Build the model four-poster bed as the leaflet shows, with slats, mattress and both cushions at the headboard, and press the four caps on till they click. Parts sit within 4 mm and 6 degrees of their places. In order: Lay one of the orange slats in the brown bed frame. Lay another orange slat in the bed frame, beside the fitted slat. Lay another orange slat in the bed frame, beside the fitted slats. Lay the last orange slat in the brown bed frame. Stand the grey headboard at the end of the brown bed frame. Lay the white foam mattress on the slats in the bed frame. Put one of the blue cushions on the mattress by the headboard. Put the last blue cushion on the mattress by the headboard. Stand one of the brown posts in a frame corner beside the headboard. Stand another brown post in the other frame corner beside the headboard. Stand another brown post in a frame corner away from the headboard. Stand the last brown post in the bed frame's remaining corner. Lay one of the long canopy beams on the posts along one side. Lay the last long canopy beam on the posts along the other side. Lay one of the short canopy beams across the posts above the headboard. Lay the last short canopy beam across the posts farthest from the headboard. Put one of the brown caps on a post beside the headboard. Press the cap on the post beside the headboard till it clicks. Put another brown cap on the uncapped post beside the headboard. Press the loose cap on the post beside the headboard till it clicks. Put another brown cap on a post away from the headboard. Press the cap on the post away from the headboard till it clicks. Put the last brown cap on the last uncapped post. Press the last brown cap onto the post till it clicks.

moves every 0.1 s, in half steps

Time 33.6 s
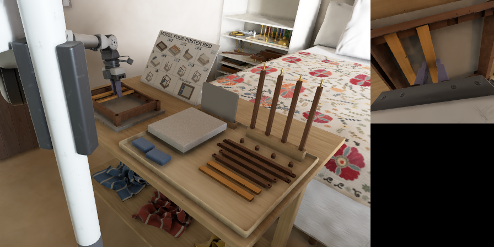C529 R428628539514598485571479433021e385550466

R498508502517500517500
R498508500521500521500
R500506500519500519500
R500504500513500511500
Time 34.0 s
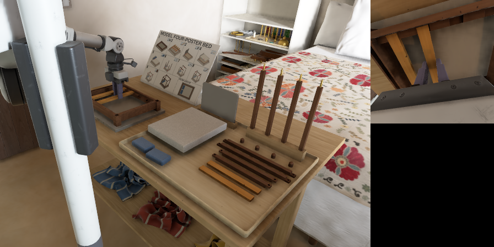C529 R428630539500600499573499431021e383544465

hold
hold
R500502500500500500510
R500502500500500500509
hold
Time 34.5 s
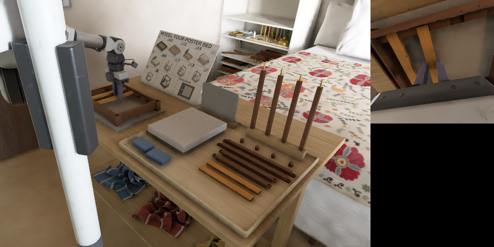C529 R428630539499600499573500431021e383544465

hold
hold
hold
hold
hold
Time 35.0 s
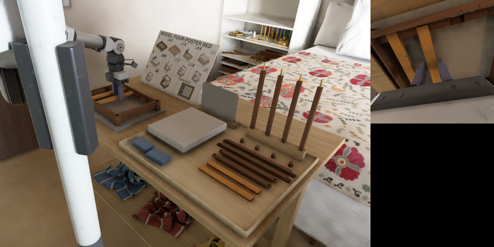C529 R428630539500600499573500431030e383544465

R504474498
R509450489500502500500
R530448464500512500500
R552466435500522500500
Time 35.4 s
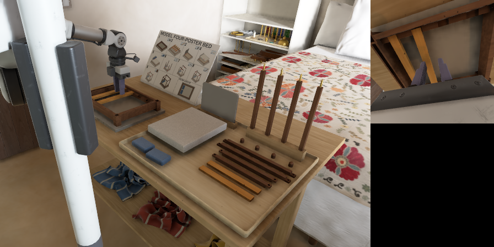C529 R432622534500600500569500427030e382539464

R573484412500530500500
R583496401500534500500
R586502397498536500500
R586502397498536500500
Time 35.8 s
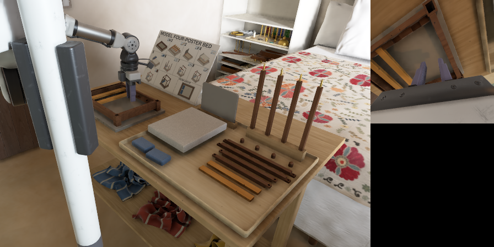C529 R449621514499600500549500413030e380533462

R588502397498536500500
R588502395500536500500
R586502395500536500500
R586500397498536500500
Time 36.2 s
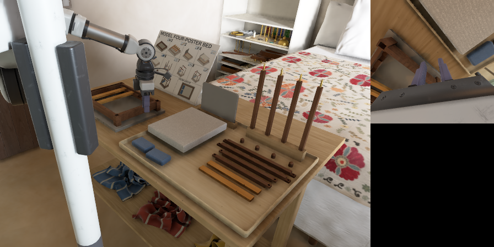C529 R465621495499600500528501404030e386530465

R587500399498536500500
R588502397498536500500
R586502397500536500500
R586500397500536500500
